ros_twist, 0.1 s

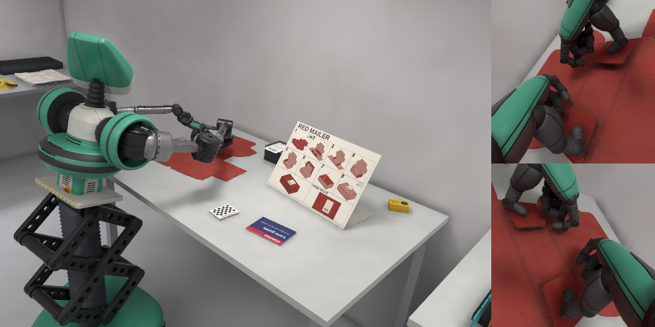R 722 -50 13, 8 7 -99, 79 61 10, 29, tips 16 16 107, 16 78 108, 6 44 74, -10 40 66, -21 39 60. L 710 66 13, 8 -8 -99, -78 61 -11, 29, tips 16 -16 107, 16 -77 107, 6 -44 74, -10 -40 66, -21 -39 60. Base. Camera -775 -1327 858, 73 55 -42, 62 -78 6

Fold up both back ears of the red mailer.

right_twist: {linear: {x: -0.008, y: -0.050, z: 0.117}, angular: {x: 0.00, y: 0.00, z: 0.30}}
right_gripper: {position: 0.029}
right_thumb: {thumb_x: 0.000, thumb_y: 0.000, thumb_z: 0.000}
right_index: {index_x: 0.000, index_y: 0.000, index_z: 0.000}
right_middle: {middle_x: 0.000, middle_y: 0.000, middle_z: 0.000}
right_ring: {ring_x: 0.000, ring_y: 0.000, ring_z: 0.000}
right_little: {little_x: 0.000, little_y: 0.000, little_z: 0.000}
left_twist: {linear: {x: -0.010, y: 0.049, z: 0.123}, angular: {x: -0.01, y: -0.04, z: -0.30}}
left_gripper: {position: 0.028}
left_thumb: {thumb_x: -0.011, thumb_y: -0.009, thumb_z: -0.003}
left_index: {index_x: 0.000, index_y: 0.000, index_z: 0.000}
left_middle: {middle_x: 0.000, middle_y: 0.000, middle_z: 0.000}
left_ring: {ring_x: 0.000, ring_y: 0.000, ring_z: 0.000}
left_little: {little_x: 0.000, little_y: 0.000, little_z: 0.000}
cmd_vel: {linear: {x: 0.000, y: 0.000}, angular: {z: 0.00}}
